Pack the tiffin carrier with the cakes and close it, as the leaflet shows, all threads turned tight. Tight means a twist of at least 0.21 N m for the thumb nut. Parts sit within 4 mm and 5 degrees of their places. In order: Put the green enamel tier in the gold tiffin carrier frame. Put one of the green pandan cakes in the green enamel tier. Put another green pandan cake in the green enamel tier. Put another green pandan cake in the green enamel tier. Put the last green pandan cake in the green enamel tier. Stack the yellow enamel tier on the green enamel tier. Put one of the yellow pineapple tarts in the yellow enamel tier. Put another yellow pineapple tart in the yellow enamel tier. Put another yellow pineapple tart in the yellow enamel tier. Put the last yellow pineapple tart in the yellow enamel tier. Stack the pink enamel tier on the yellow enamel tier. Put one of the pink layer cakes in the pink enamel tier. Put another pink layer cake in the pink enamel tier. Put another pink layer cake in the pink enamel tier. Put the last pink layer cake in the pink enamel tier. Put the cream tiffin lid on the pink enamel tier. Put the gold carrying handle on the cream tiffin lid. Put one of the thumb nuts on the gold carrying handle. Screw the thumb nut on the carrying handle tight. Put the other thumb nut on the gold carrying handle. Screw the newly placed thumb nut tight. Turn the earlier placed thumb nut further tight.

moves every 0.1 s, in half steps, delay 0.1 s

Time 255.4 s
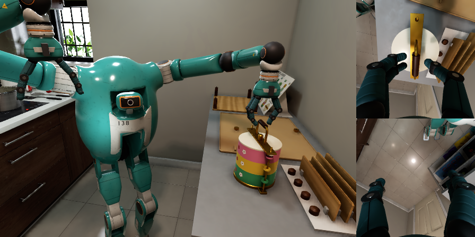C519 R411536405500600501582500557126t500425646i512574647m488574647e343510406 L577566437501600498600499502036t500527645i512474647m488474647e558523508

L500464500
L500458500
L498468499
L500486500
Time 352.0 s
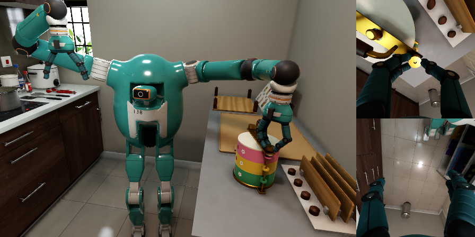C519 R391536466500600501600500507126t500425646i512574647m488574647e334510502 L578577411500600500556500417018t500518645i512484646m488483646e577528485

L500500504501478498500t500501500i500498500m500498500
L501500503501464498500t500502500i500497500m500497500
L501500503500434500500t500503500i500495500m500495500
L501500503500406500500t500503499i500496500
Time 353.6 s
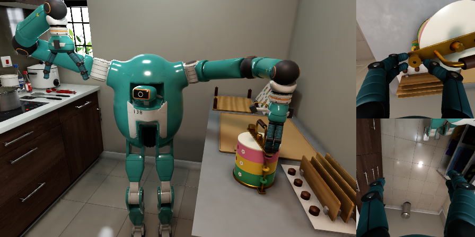C519 R391536466500600501600500507126t500425646i512574647m488574647e334510502 L578577412500600501534499594031t500524645i512477646m488477646e576526485

Lt500497500i500503500m500504500
Lt500496500
Lt500496500i500504500m500504500
Lt500496500i500504500m500504500
hold
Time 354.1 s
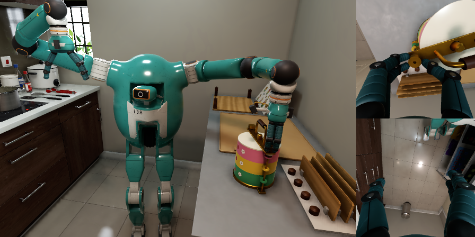C519 R391536466500600501600500507126t500425646i512574647m488574647e334510502 L578577412500600501534499594024t500521645i512480646m488480646e577526485

Lt500489496i500507498m500509497
Lt500477490i500516494m500518493
Lt500473485i500520491m500522490
L500500500500506500500t500476488i500517493m500520492
L500498500500540500500t500478489i500516494
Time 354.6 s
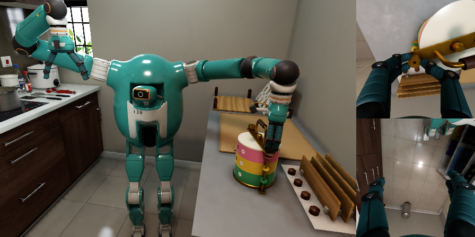C519 R391536466500600501600500507126t500425646i512574647m488574647e334510502 L578577412500600501534499594017t500517644i512483645m488482646e577526485

L501498498500578500500t500479491m500519493
L500498500500594500500t500480491i500515495
L500498500500596500500m500518493
L500498500502596501500t500481491i500514495
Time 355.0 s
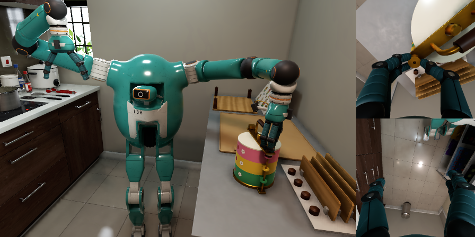C519 R391536466500600501600500507126t500425646i512574647m488574647e334510502 L578577412501600500574500568017t500517644i512484645m488482646e577527486

L497498501502598501500t500482492i500513495m500516494
L497498501500596500500t500483493i500512496
L497498501500598500500m500515495
L499498502500596500500t500483493i500511496
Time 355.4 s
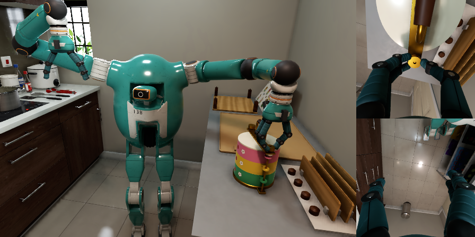C519 R391536466500600501600500507126t500425646i512574647m488574647e334510502 L578577411500600500600500501017t500518645i512484646m488482646e577527485

L498500503503596499500t500484493i500510496m500514495
L498500503503598499500t500485494i500509497
L498500503500592500500i500508497m500512496
L498498503500556500500t500486494
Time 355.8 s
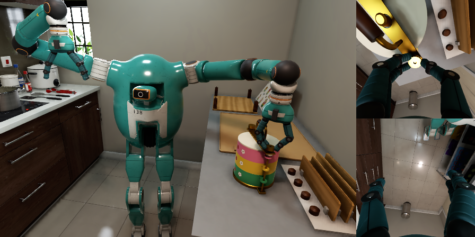C519 R391536466500600501600500507126t500425646i512574647m488574647e334510502 L578577411500600501575500434018t500518645i512484646m488483646e577528485

Lm500511496
Li500507497
L500500504500500500500
hold
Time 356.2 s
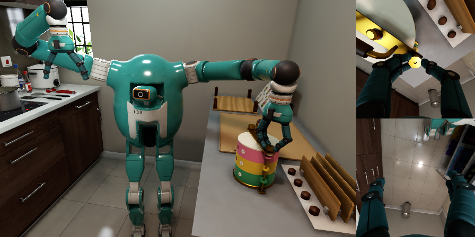C519 R391536466500600501600500507126t500425646i512574647m488574647e334510502 L578577411500600500556500417018t500519645i512484646m488483646e577528485

hold
L500498504502496501500t500488495i500506498m500509497
L500498504502490501500t500496498i500502499m500503499
L499500502501478498500t500501500i500499500m500499500
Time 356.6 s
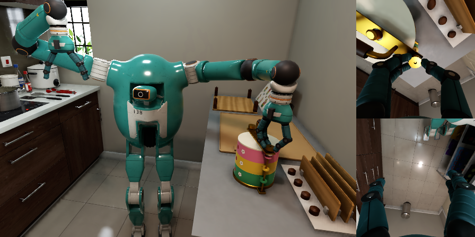C519 R391536466500600501600500507126t500425646i512574647m488574647e334510502 L578577411500600500557500418018t500519645i512484645m488483646e577528485

L499500502501462498500t500502500i500497500m500498500
L499500502500434500500t500503500i500496500m500497500
L499500502500408500500i500496500m500497500
L502500501500396500500t500502500e499490502
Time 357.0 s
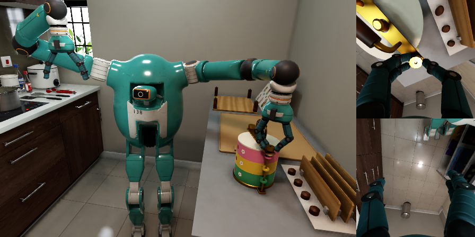C519 R391536466500600501600500507126t500425646i512574647m488574647e334510502 L578577412500600501579500439023t500522645i512482645m488481646e577528485

L500500500498394499500
L500498500498392499500i500499500m500498500
L500500500500392500500i500498501
L500500500500392500500i500498501m500498500
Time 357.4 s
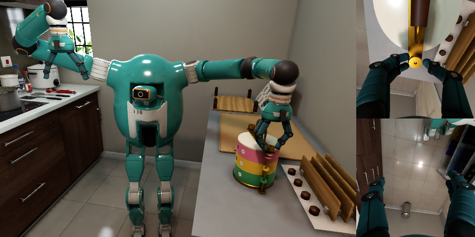C519 R391536466500600501600500507126t500425646i512574647m488574647e334510502 L578577412500600500599499513028t500524645i512480645m488479646e577527485

L500500500500392500500i500498501
L500500500498394499500t500501500
L500500500498402499500i500499500
L500500500500438500500i500499500
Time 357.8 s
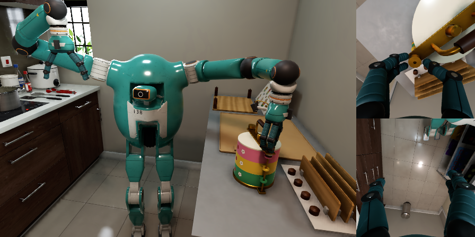C519 R391536466500600501600500507126t500425646i512574647m488574647e334510502 L578577412500600501558499581030t500524645i512478646m488477647e577526485

hold
L500500500500496500500
hold
hold
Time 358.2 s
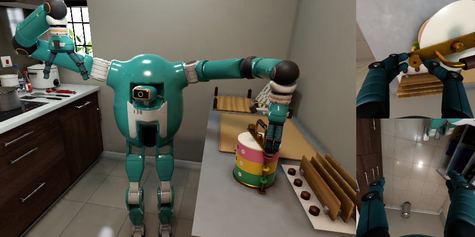C519 R391536466500600501600500507126t500425646i512574647m488574647e334510502 L578577412500600501534499594031t500525645i512477646m488477647e576526485

Lt500497500i500504500m500504500
Lt500496500m500505500
Lt500496500i500505500
Lt500496500i500504500m500504500
Lt500496499i500503499m500503499
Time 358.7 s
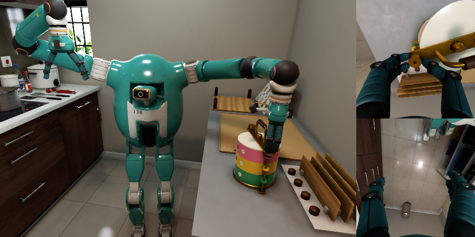C519 R391536466500600501600500507126t500425646i512574647m488574647e334510502 L578577412500600501534499594024t500521645i512480646m488481647e576526485

Lt500485494i500512496m500512496
L500500500500506500500t500475488i500520492m500520492
L500500500500540500500t500474487i500520491m500520491
L500498500500578500500t500476488i500519492m500519492
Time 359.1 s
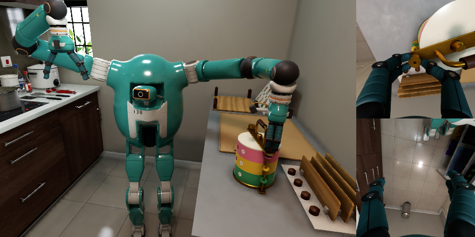C519 R391536466500600501600500507126t500425646i512574647m488574647e334510502 L578578412500600501539499592018t500518644i512483646m488484646e577526485

L500498500502594501500t500478490m500517494
L499498502502596501500t500483494i500514495m500512496
L497498501500596500500t500486495i500512496m500510497
L499498502500598500500m500511496
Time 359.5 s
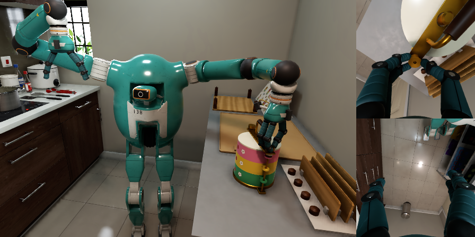C519 R391536466500600501600500507126t500425646i512574647m488574647e334510502 L578578411500600500589500545018t500518645i512483646m488484646e577527485

L499498502502598501500t500484494i500513496
L499500502502598501500
L498500503500596500500t500483493i500513495
L498500503500596500500t500484494i500512495
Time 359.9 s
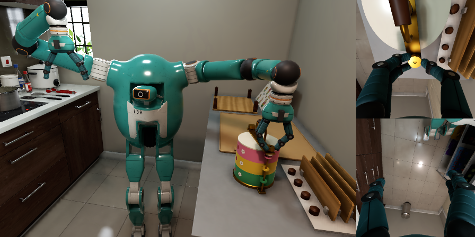C519 R391536466500600501600500507126t500425646i512574647m488574647e334510502 L578577411500600500597500474018t500519645i512483646m488484646e577528485

L498500503500596500500t500485494i500511496m500510496
L498498503503590499500t500486495m500509497
L500498504503558499500t500487495i500510497m500508497
Li500509497
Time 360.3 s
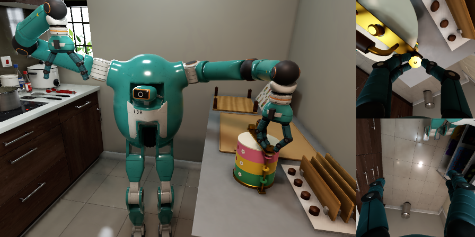C519 R391536466500600501600500507126t500425646i512574647m488574647e334510502 L578577411500600501559500420018t500519645i512483646m488484646e577528485

hold
Lt500487495m500507498
L501500503500498500500t500490497i500506498m500505499
L501500503500496500500t500497499i500502499m500502499
L500500504500490500500t500501500i500499500m500499500
